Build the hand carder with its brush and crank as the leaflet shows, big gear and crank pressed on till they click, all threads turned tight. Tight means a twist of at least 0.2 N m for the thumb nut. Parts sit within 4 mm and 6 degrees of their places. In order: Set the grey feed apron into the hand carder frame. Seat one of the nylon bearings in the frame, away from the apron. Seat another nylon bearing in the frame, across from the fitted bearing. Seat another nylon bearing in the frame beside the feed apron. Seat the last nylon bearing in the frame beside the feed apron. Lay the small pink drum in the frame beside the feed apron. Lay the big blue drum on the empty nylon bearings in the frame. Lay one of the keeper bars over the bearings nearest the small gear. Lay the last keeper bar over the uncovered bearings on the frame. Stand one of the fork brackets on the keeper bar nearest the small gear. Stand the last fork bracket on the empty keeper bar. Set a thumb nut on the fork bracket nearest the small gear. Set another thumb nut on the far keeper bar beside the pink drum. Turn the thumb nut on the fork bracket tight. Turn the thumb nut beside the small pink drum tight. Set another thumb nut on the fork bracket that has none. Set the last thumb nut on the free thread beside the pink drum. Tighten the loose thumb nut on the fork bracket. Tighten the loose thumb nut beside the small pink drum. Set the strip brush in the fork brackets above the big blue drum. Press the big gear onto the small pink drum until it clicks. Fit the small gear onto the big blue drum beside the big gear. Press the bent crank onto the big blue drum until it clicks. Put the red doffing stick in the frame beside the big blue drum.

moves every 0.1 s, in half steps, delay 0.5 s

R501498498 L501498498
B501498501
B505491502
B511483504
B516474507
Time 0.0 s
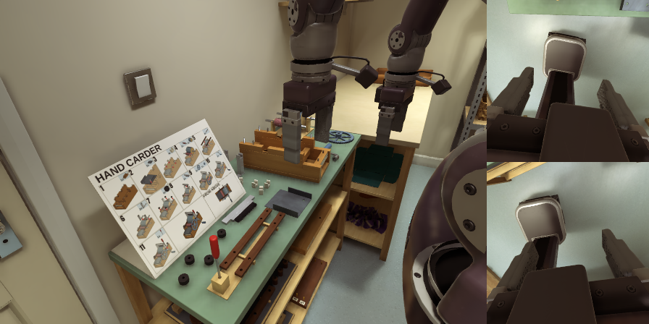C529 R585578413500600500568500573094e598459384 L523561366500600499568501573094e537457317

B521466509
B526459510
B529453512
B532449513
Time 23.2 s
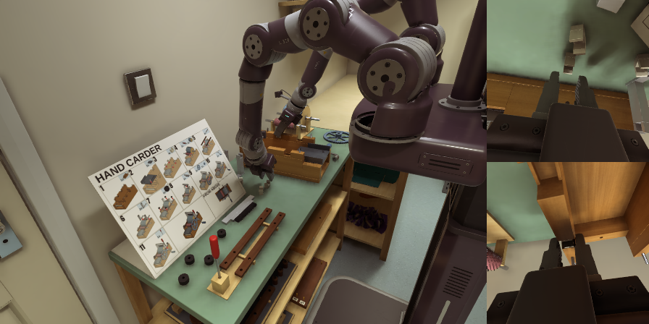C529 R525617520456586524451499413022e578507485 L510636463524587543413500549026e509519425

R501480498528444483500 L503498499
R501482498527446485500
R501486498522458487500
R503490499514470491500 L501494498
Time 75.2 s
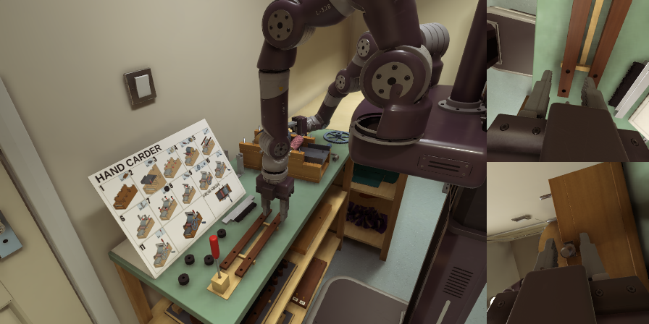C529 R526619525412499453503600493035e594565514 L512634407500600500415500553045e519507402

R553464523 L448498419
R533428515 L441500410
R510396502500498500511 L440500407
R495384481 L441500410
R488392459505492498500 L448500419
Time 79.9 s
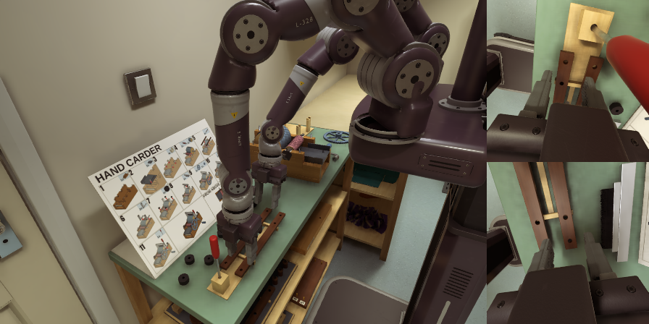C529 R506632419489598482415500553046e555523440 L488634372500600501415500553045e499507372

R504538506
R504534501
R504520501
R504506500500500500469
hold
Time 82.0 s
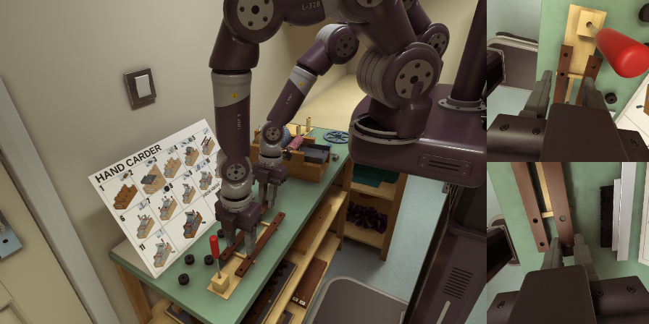C529 R506630420489598483415499553020e556520440 L488623372500600501415499553045e502497372

R552456587498550499500 L551488610500498500500
R560480599500558500500 L565498607
R564492600500556500500 L576500601
R564498600500552500500 L586502592
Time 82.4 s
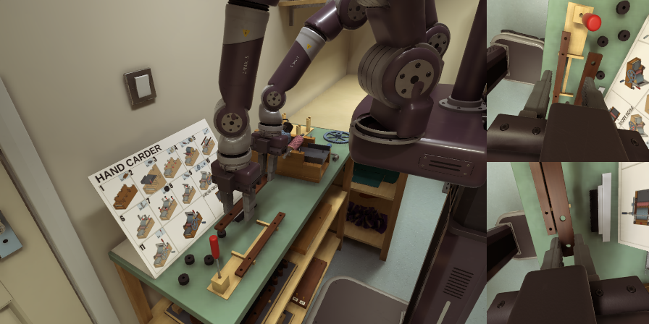C529 R507606421488598483415499553020e561501442 L489600375499600501415499553045e514477375

R564500600503552499500 L589510580
R564500600503554499500e501456541 L566544552e522504530
R564498600500554500500e495456545 L535578525
R563500602502552501500e509470549 L512596509
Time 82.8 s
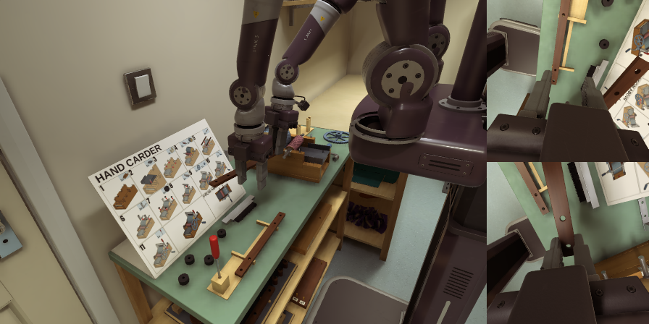C529 R516596438483597486436500577020e572488450 L498596397499600499415500552045e521473390

R564502605502552501500e515482549 L503598503
R567500604502554501500 L504596501
R569500603501554498500 L504592500
R569500603503554499500 L505576498
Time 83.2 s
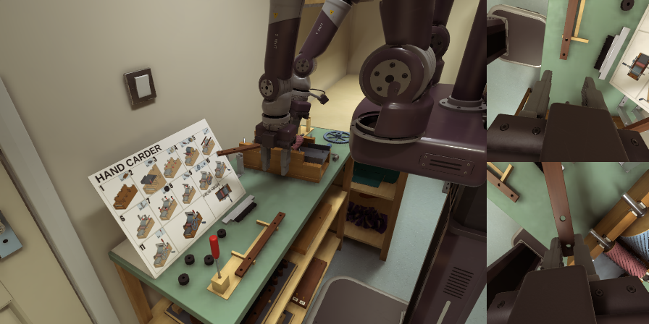C529 R529595459478597493470500595020e578481459 L514600413499600499415499552045e529475402

R564508598502552501500 L503558497
R552528576502540501500 L501530498
R536546551503526499500 L501508498
R519552527503514499500
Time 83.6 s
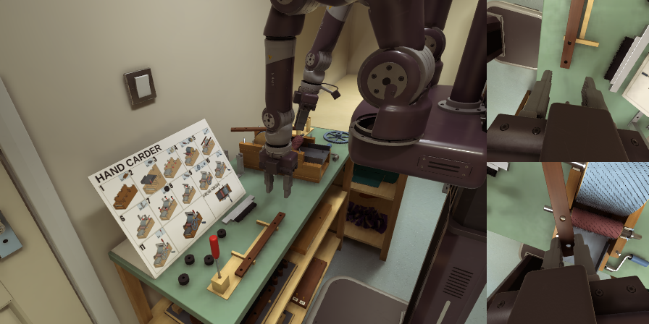C529 R541595482476597502509500600020e583477469 L515621414500600499415500552045e524494408

R508546507
R503528499
L503500499
hold
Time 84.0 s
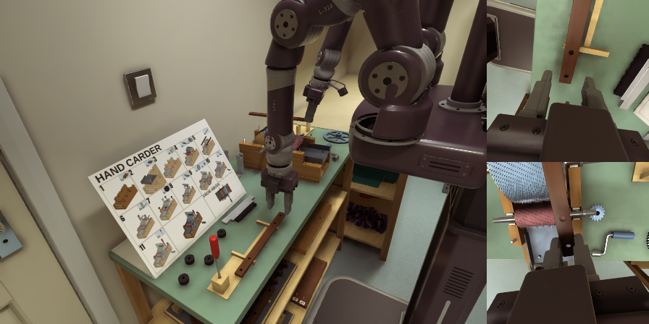C529 R553598501478597509543501590020e588479478 L515634414500600500415500552045e524507407

hold
hold
hold
L501498498
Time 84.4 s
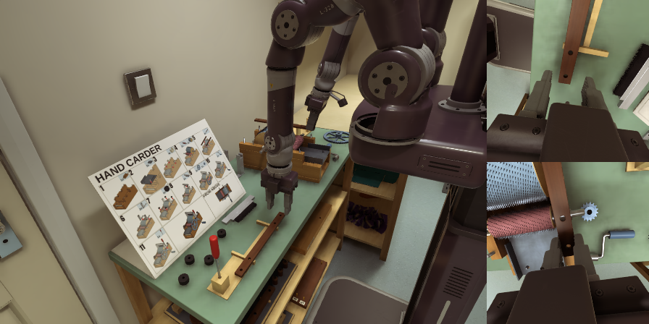C529 R555607505479597511548500588020e588488480 L515634414499600500415500552045e524507407

L499500497
hold
hold
hold
R501500496
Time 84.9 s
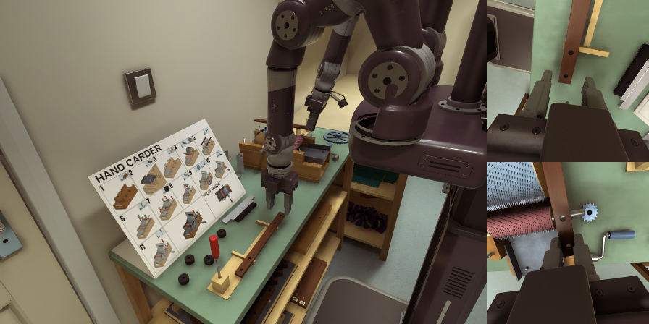C529 R555607505479597512548500588020e588488480 L515634414499600500415500552045e524507407

R502502494
R501504492499502502500
R502506490
R502506490501502503500
R503506493
R501506496501500503500
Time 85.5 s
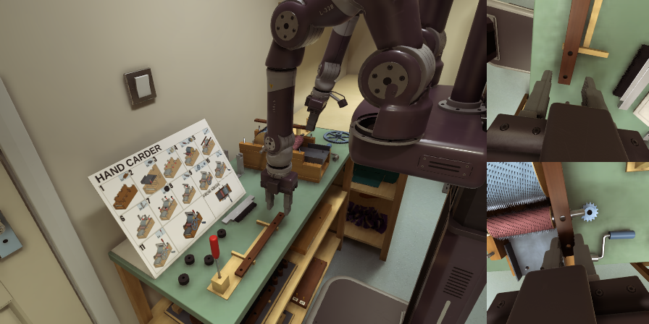C529 R555608505479597511548500588020e588488480 L515634414499600500415500552045e524508407

R503508497
R503504499
R503502499
R500502500
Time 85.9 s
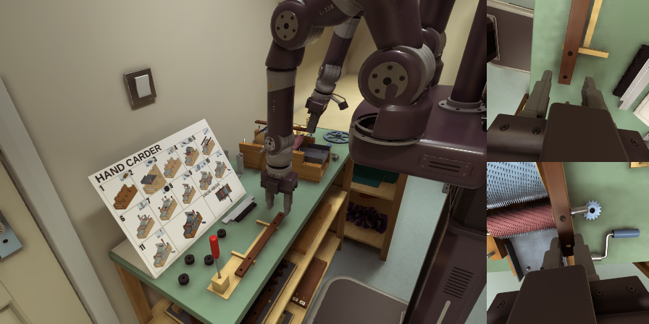C529 R556609503478597512549500587020e589490478 L515634414499600500415500552045e524508407

R498502499
R498502499
R500504500
R503504499
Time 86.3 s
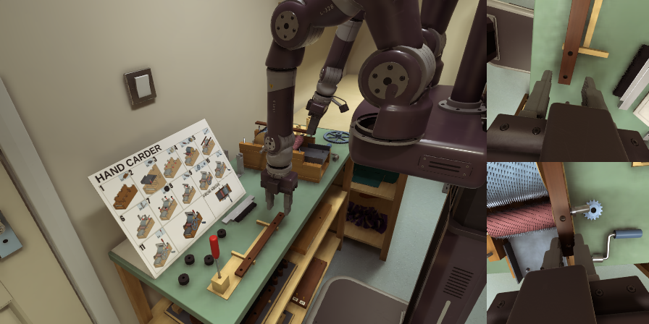C529 R556611503478597512549501587020e590492477 L515634414499600500415500552045e524508407

R503504499
R501502498500498500500
R501502498499500497500
R501500498499504497500
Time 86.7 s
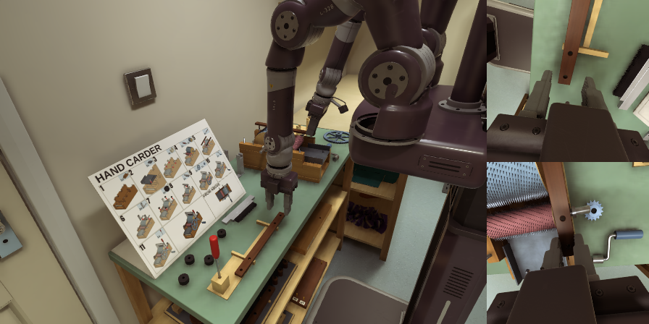C529 R556612503478597512549501587020e590493477 L515634414499600500415500552045e524508407

R503502499
R502504501
R504504501499500497500
R504504501497502497500
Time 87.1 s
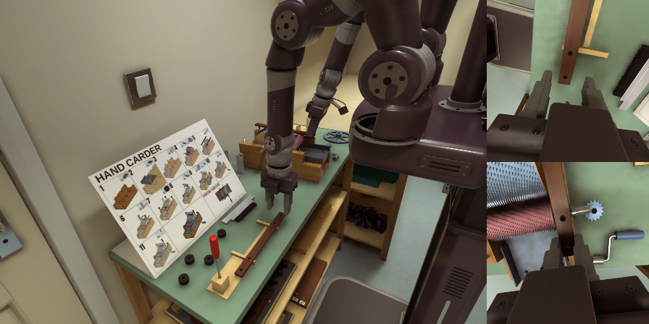C529 R556613503478597512549501587020e590494477 L515634414499600500415500552045e524508407

R502506501
R502508501500504496500
hold
hold
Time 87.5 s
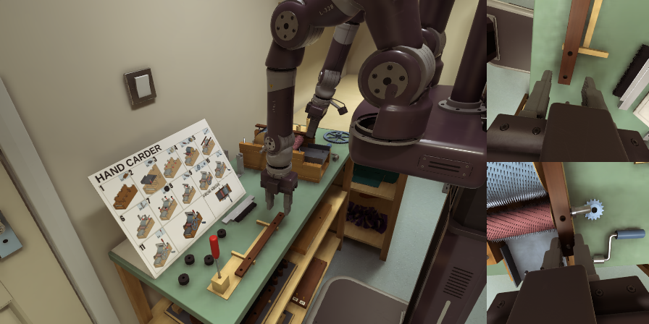C529 R556614503479597511550501587020e589494479 L515634414499600500415500552045e524508407

hold
L503498499
R503500499500502500510 L503500499500500500487
L504514500
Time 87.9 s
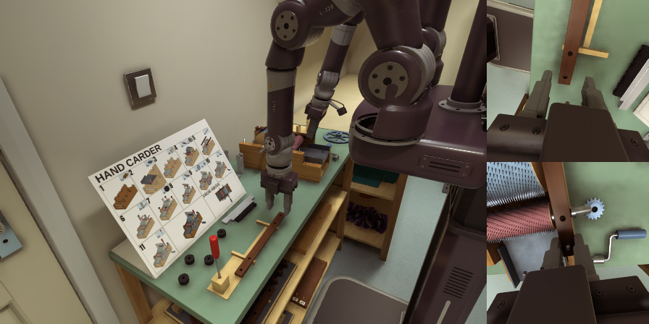C529 R556615503481598510549501587020e586494481 L515634414499600500415500552045e524508407

L509530499501500498500
L507536498
R500496500 L503534499
R499478502 L501520498
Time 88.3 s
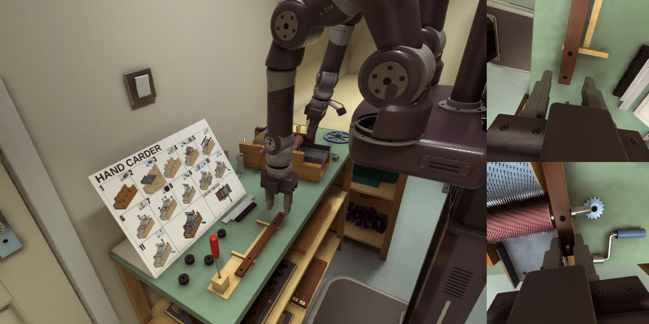C529 R556615503482598510549500587020e585494481 L515634414499600500415500552045e524508407

R497458507502500501500 L503506499502500501468
R481458538509502504500
R462470573519504505520
R454478596525506503500
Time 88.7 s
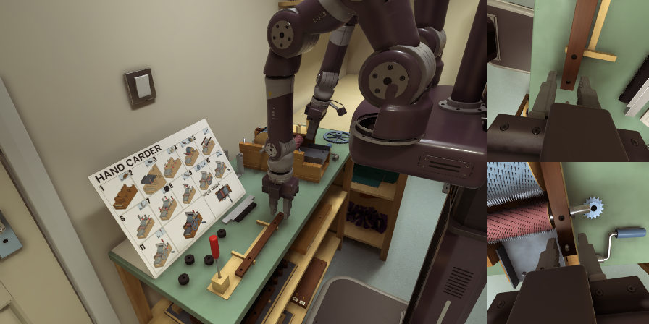C529 R556615503482598510550500587030e585494481 L516639414501600500415501552032e522513409

R453480604525508501500
R457482608527510498500
R465482611526512493500 L503496499500502500500
R477488607521514485500 L507482503500506500500
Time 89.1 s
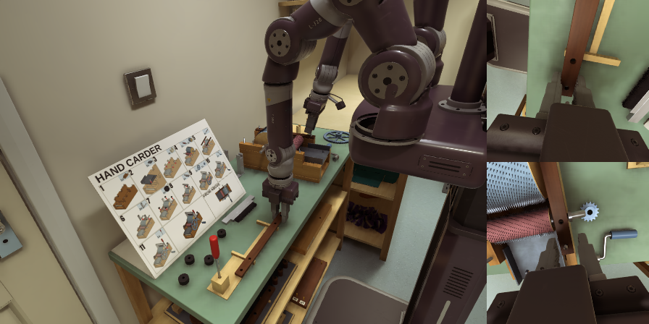C529 R554609507481597513551498586030e584489482 L516642414500600501415500552020e521515410

R487498604517516479500 L512468507499510502500
R491514576502514477500 L522464515499518502500
R491524539488510480500 L532470523500526500500
R487530516479508483500 L537476525498530499500
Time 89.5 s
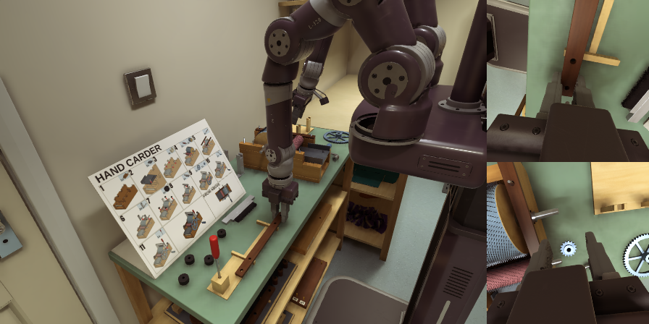C529 R543605529481593531555484582050e576488491 L516642414500600500415500552020e521515410

R481534510475506486500 L538476528498532499500
R466538489467500496500 L551468539500542500500
R449538467458494507500 L564458555500558500500
R446530462461492512500 L568452568500568500500
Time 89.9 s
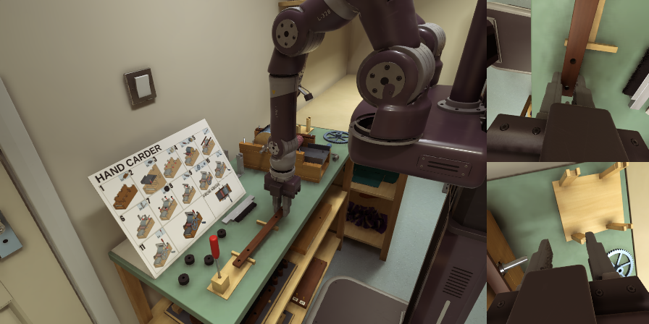C529 R539605549498591541560469574050e566492502 L518637416499600500419499559020e526510409

R457522468469492514500 L560450577500570500500
R473512481483494510500e502524507 L544450584498568499500e529456567
Re501508503 L529450589498568499500e522462558
R499498497 L516452595500566500500
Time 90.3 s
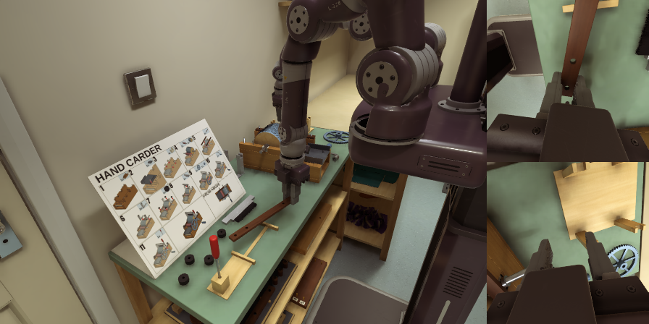C529 R534613551508597522560477577050e562504507 L527631423499600500437500578020e535505413

L506452599502564501500
L499456594502558501500
L496460587499554502500
L497478561499540502500
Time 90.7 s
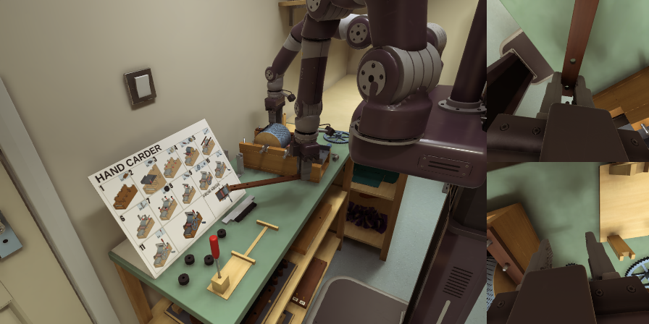C529 R525618544500600500556500583050e561513510 L538620440498600499483500598020e545495424

L498502533502522501500
L499510513
L500504500502502501500
hold
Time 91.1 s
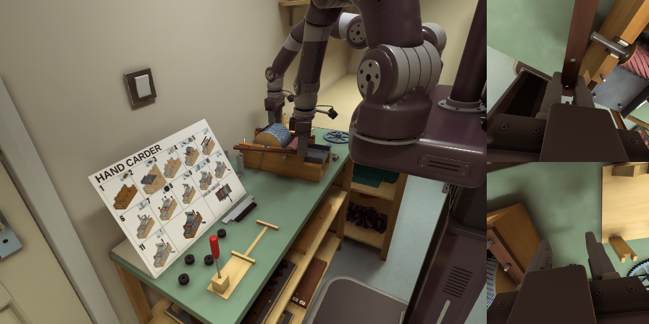C529 R525618544500600500556500583050e561513510 L539610461498600500529500596020e548490431

hold
hold
hold
hold
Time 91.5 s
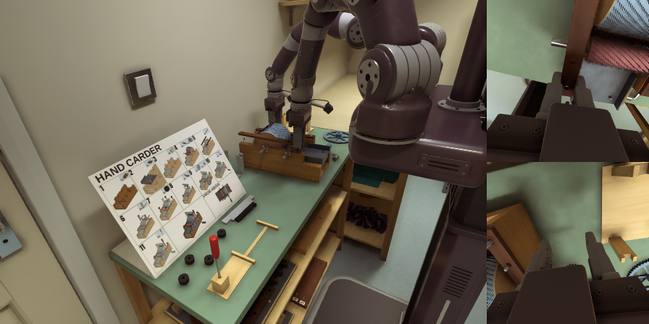C529 R525618545500600500556500583050e561513510 L539609471497600501548501588020e549492434

R500498496
hold
R500496496 L501498498
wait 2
L501500498
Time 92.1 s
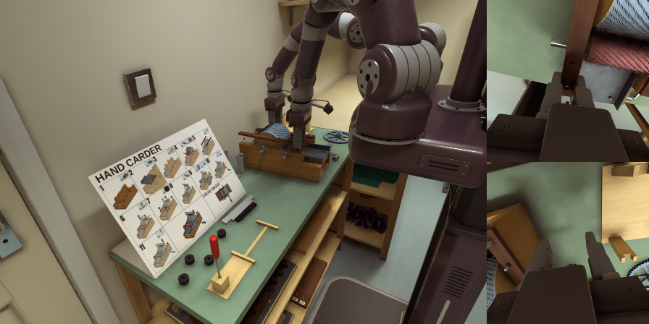C529 R525618545500600500556500583050e561513510 L539609471497600501548501588020e549492434

L502502501
L504502506
L506504507
L506504507
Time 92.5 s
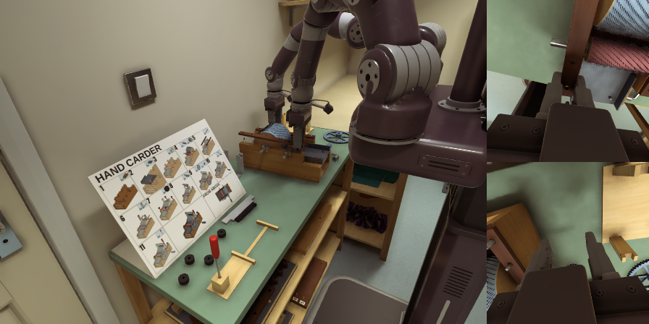C529 R524618544500600500556500583050e561512509 L539609471497600501548501588020e549492434

L503506503
L502508501502502501500
L501508498
L501504496501500503500
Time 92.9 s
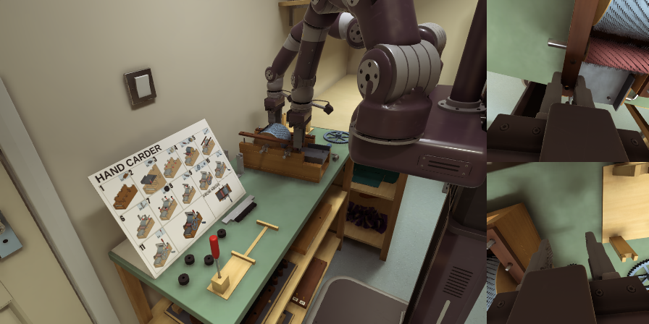C529 R524618544500600500556500583050e561512509 L539610472497600501548501588020e549493435

L501502496
L501502498
L499502497
L497502497
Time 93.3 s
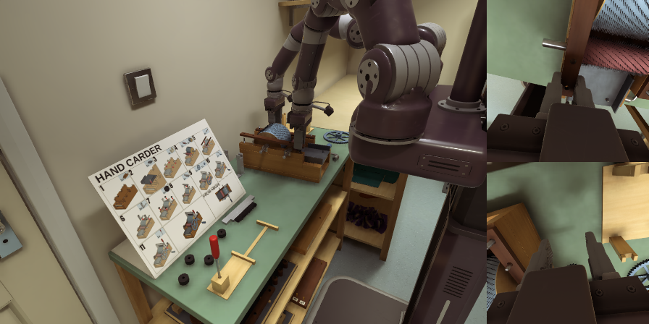C529 R524618544500600500556500583050e561512509 L540612473497600501549500587020e550495436

L499502497
L501504498502502501500
L501504496500502500500
L501504496499500497500
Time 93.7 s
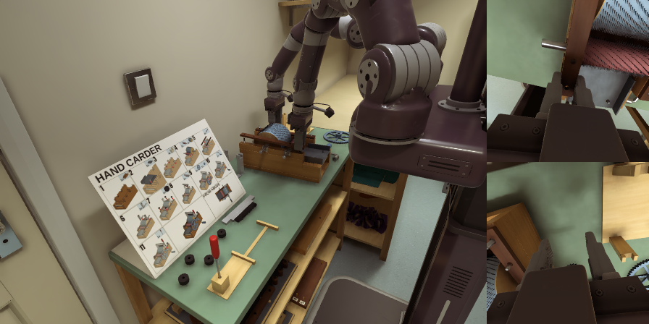C529 R524618544500600500556500583050e561512509 L540613473496600501549501587020e550496436

L501502496499498497500
L501500496501496498500
L501500496
L500502496499500497500
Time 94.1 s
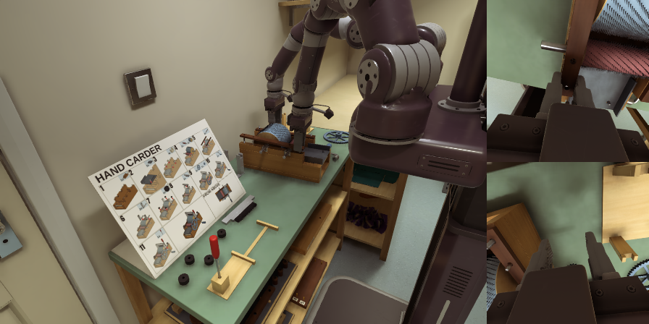C529 R524618544500600500556500583050e561512509 L540614473496600502549500587020e550496437

L500504494
L500504494499498497500
L500506494497498497500
L500508494496498494500
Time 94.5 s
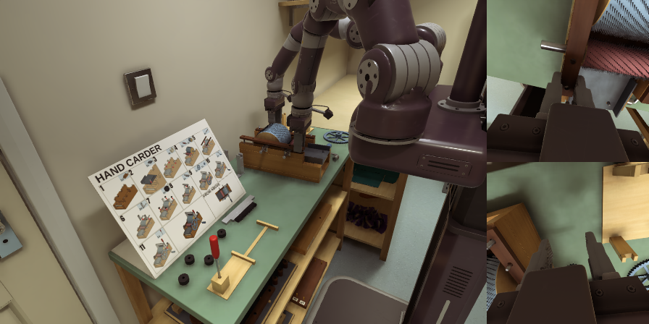C529 R524618544500600500556500583050e561512509 L540614473497600501548500588020e549497437

L501506496
hold
hold
L500498496500498500510
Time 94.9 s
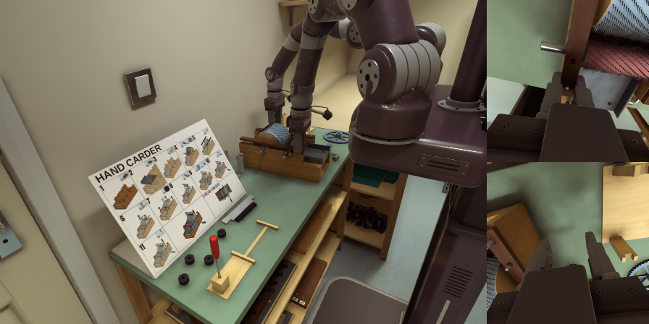C529 R524618544500600500556500583050e561512509 L540615473499600501549500587020e549498437

hold
hold
L501498498
L501498498
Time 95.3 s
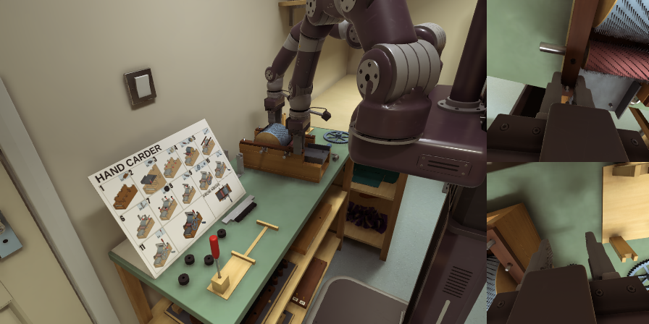C529 R524618544500600500556500583050e561512509 L540617473501600499548500587020e548499438

R501478498 L501480498
R501452496 L499456497
R491426484 L479450487501502503500
R479412466 L449458476502504505520
R461428442 L421472465505506509500
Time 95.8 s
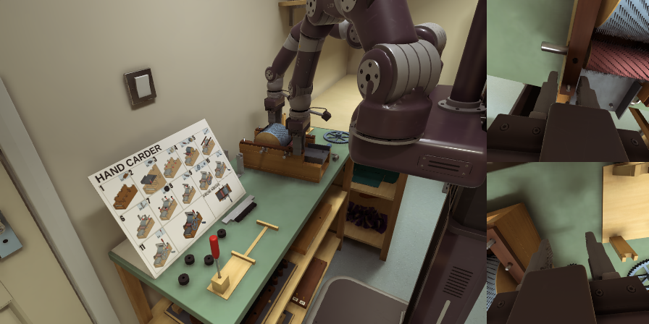C529 R524618544500600500556500583050e561512509 L540617472501600499548500588030e548499438

R441460416 L402486459507508509500
R431484402 L395496456506508511500
R431494397 L394498454506508511500
R431498397 L394498454506508511500
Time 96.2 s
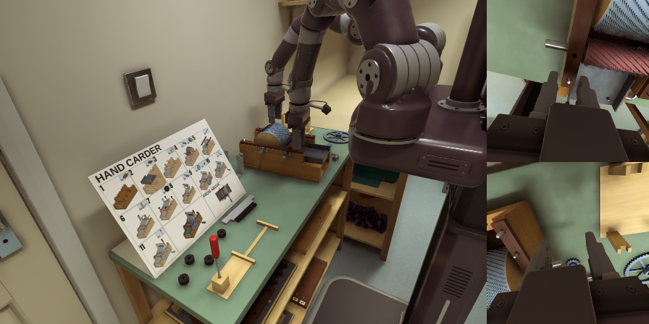C529 R524609543499600500556500583050e561505507 L538610472500600500548500588030e547494435

R431498397 L394498454506508513500
R433498398 L395496454506508513500
R433500398 L395496454506510513500
R435508403 L398496458506508511500
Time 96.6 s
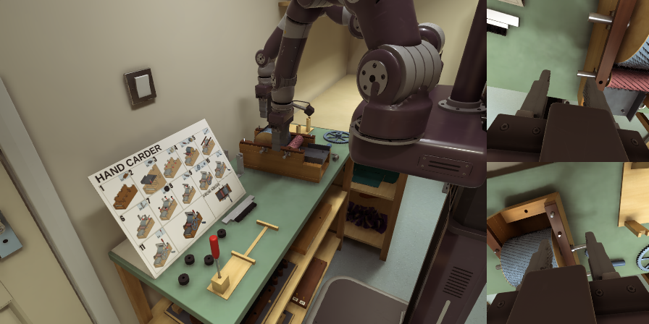C529 R513599527500600500556500583050e556497497 L519606464494600505553499585050e538490428

R437520409 L408498460506508511500
R455544433 L424498468505506510500
R477570465 L447498477502504507500
R494576489499498502500 L470498488500502504500
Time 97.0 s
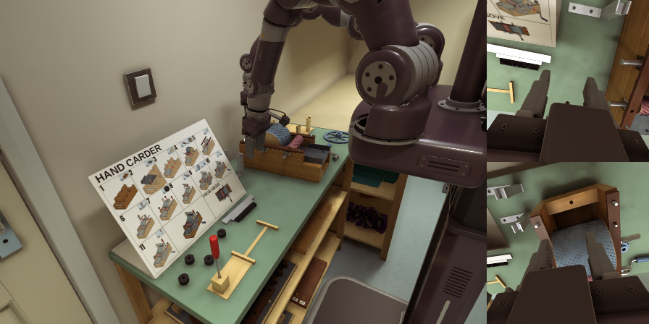C529 R498599506500600500556500583050e548498484 L496606454488599510558499581050e526489421

R501564498
R504538500
R504514500 L503498499
hold
